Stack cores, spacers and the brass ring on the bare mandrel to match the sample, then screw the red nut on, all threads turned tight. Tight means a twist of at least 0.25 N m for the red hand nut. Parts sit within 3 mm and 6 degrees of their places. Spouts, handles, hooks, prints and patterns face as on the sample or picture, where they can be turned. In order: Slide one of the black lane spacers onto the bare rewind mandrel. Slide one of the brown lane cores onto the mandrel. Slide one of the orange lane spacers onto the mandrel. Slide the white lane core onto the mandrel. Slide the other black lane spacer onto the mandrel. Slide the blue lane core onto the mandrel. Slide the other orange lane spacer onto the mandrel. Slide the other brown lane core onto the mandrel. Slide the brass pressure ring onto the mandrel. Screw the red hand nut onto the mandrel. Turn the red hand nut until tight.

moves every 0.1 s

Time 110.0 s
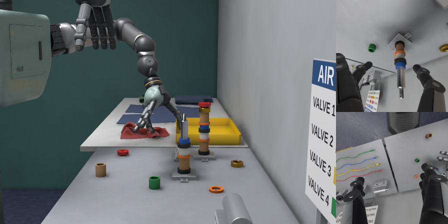C510 R457499489500600500520500598126t500425645i523574647m500574647r477574647e389429455 L496569577527585454585502553093t500559645i523399630m500448647r477401633e455485676

L474491453506492505500t500493500m500511495
L478489452506491505500t500492500m500512491
L491486453506490506500t500491500m500506493
L506484455507489507500t500491497m500505493e521476431
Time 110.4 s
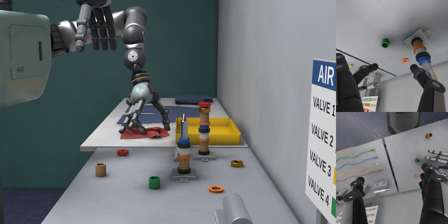C510 R457499488500600500520500598126t500425645i523574647m500574647r477574647e389429455 L489565557525591466577503564071t500551645i523399630m500462639r477401633e469475651

L523484463507489507500t500491494m500504494e514482440
L537484474506490506500t500491491m500503495e508489453
L545485483505492505500e505494461
L548485488504493504500t500495493e502493463
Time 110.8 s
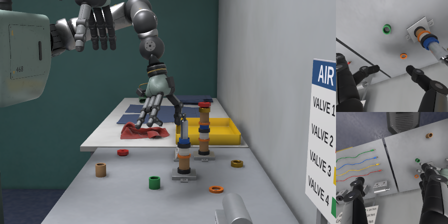C510 R457499488500600500520500598126t500425645i523574647m500574647r477574647e389429455 L503559544520596479567503574056t500540638i523399630m500466633r477401633e473469629

L548486490504493504500t500497495
L546487490505492504500t500497496
L543492490505492504500t500500503i500500499m500504499r500497497
L540497491504493504500t500502502i500499499m500500501r500496496e496507443
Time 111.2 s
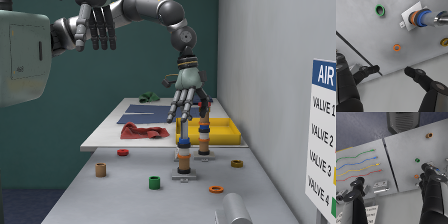C510 R457499488500600500520500598126t500425645i523574647m500574647r477574647e389429455 L521554540516598487559502581052t500536632i523399630m500466633r477401633e473468609

L535509492503494503500t500500501m500501500e495515446
L528526494502496501500t500499497i500496496m500498500r500496496
L518541498m500499500
L508548501i500497497
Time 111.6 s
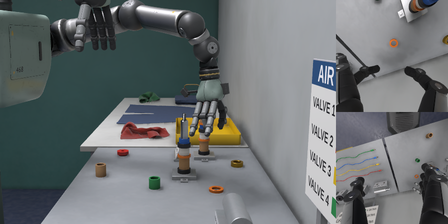C510 R457499488500600500520499598126t500425645i523574647m500574647r477574647e389429455 L536565536511599492553500585052t500536632i523400631m500467633r477402633e471478591

L502550502i500498498
L499550502r500496496
L499548501
L499547501
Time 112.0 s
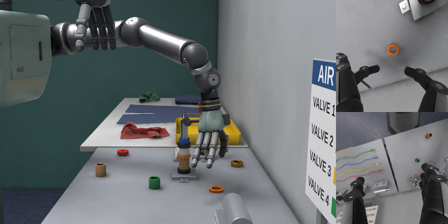C510 R457499488500600500520500598126t500425645i523574647m500574647r477574647e389429455 L536587537512599492553500585052t500536631i523401632m500466633r477402634e473492590

L499542501
L498535501r500496496
L499524501
L499515501
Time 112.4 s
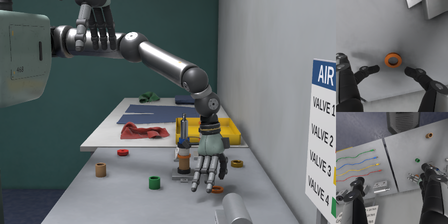C510 R457499488500600500520499598126t500425645i523574647m500574647r477574647e389429455 L537603537512599492553500585052t500536631i523401632m500466633r477403634e472503586

L498507502
L498502502r500496497
hold
hold
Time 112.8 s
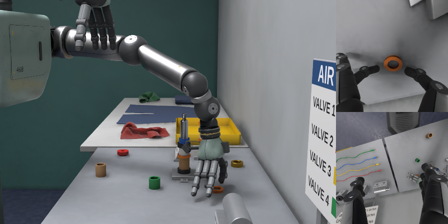C510 R457499488500600500520499598126t500425645i523574647m500574647r477574647e389429455 L536605537512599492553500585052t500536631i523401632m500466633r477402633e471505586

Lr500496496
hold
Lr500496497
Lr500497498
Lr500496497
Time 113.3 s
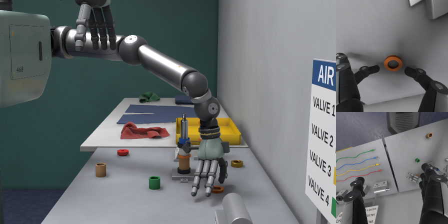C510 R457499488500600500520499598126t500425645i523574647m500574647r477574647e389429455 L536605537512599492553500585052t500536631i523401632m500466633r477398630e471505586

Lr500499499
hold
L498499503
hold
hold
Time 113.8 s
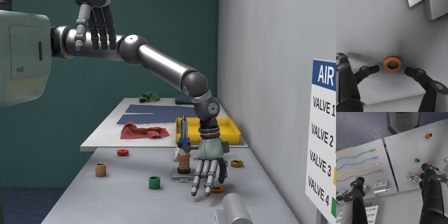C510 R457499488500600500520499598126t500425645i523574647m500574647r477574647e389429455 L536605537512599492553500585052t500536631i523401632m500466633r477398629e472505586

hold
L499504502
L500509503
L499510503
L499507502
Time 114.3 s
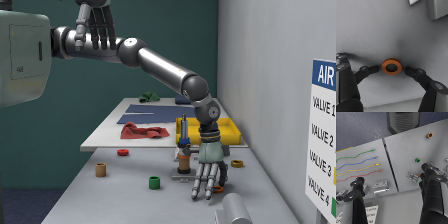C510 R457499488500600500520499598126t500425645i523574647m500574647r477574647e389429455 L537608538512599492553500585052t500536631i523401632m500466633r477398629e471507585

L498504502
L498503502i500497497
Li500496497
Li500496496
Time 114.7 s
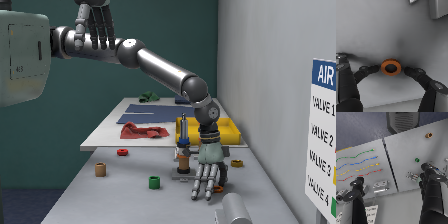C510 R457499488500600500520499598126t500425645i523574647m500574647r477574647e389429455 L537609538513599492553500585052t500535631i523400631m500466633r477398629e471508585

Lt500498498i500497497m500502498
Lt500495498m500505498
Lm500505498
Lm500505500
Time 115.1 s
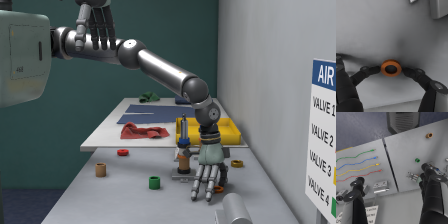C510 R457499488500600500520499598126t500425645i523574647m500574647r477574647e389429455 L537609538513599492553500585045t500532629i523397629m500470630r477398629e471508585

Lm500505500
Lt500497500m500505500
Lt500494500m500505500
Lt500497500i500501501m500502500
Lt500496499i500505504m500505498r500504503
Lt500496499i500506505m500506498r500506505
Li500506505m500507498r500506505
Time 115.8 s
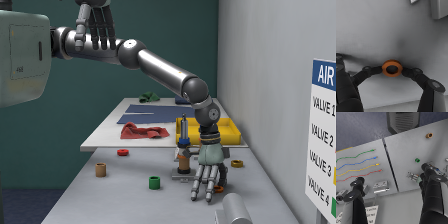C510 R457499488500600500520499598126t500425645i523574647m500574647r477574647e389429455 L537609538512599492553500585038t500529629i523398629m500473630r477400631e471508585

Li500506505r500506505
Li500506505r500506505
Li500506505m500506498r500507505
Li500506505r500507505
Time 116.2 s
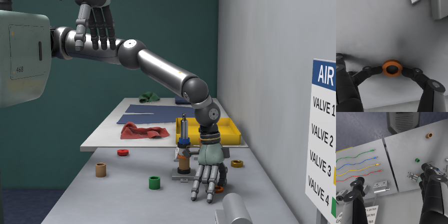C510 R457499488500600500520499598126t500425645i523574647m500574647r477574647e389429455 L537609537512599492553501585038t500529629i523399631m500473630r477407637e471508585

Li500506505r500505503
L499497502i500506505r500505503
L499494503
L499488503i500506505r500506504
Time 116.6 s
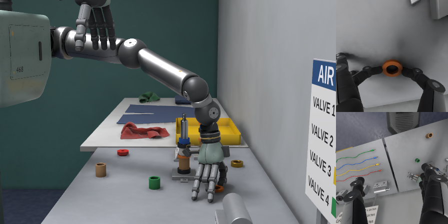C510 R457499488500600500520499598126t500425645i523574647m500574647r477574647e389429455 L537608538512599492553501585038t500529629i523403634m500473630r477411640e471507586

L498481502i500506505r500506503
L498468501i500507505r500504502e504476506
L497458503
L495451507r500503501
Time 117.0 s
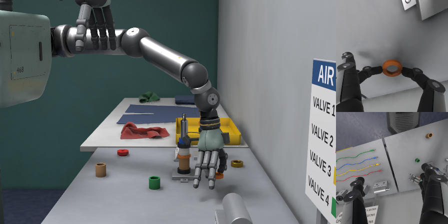C510 R457499488500600500520499598126t500425645i523574647m500574647r477574647e389429455 L537596538513599492553500585038t500529629i523412640m500473630r477417643e473497590

L491451512
L486453518r500504502
L483455523
L481457525e499467536
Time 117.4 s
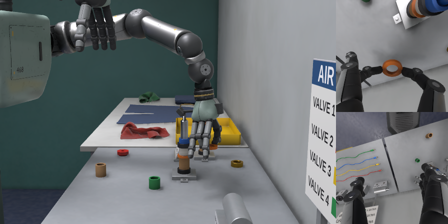C510 R457499488500600501520499598126t500425645i523574647m500574647r477574647e389429455 L532576545513599492553500585038t500529629i523415642m500473630r477421645e475481605

L481458526e496468534
L480458526
L480460525
L480464527
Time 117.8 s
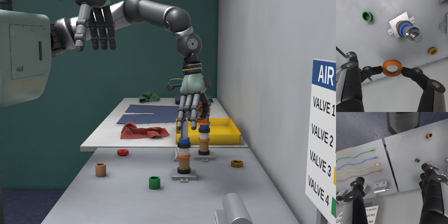C510 R457499488500600500520499598126t500425645i523574647m500574647r477574647e389429455 L523557555513599492553500585038t500529629i523415642m500473630r477421645e473468621

L479470529
L480482527
L482491523
L487497517
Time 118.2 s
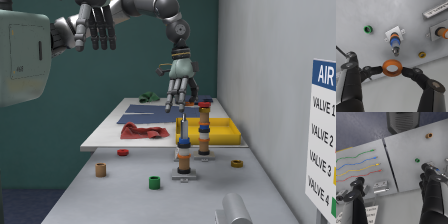C510 R457499488500600500520500598126t500425645i523574647m500574647r477574647e389429455 L515549567513599492553500585038t500529629i523415642m500473630r477421645e469463635

L492500510
L496500504
L498499501
hold
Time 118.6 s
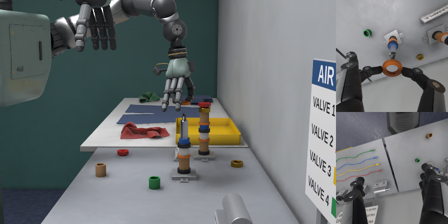C510 R457499488500600500520500598126t500425645i523574647m500574647r477574647e389429455 L513549569512599492553501585038t500529629i523415642m500473630r477421645e468463638

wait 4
L499500500
hold
hold
L499499500500500499500
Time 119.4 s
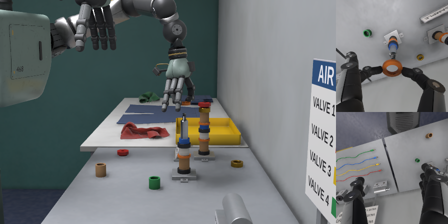C510 R457499488500600500520500598126t500425645i523574647m500574647r477574647e389429455 L513549569512599492553501585038t500529629i523415642m500473630r477421645e468463638

Lt500495498m500505499r500501500
L499500500
L500505501e501501497
L500511501e502503497
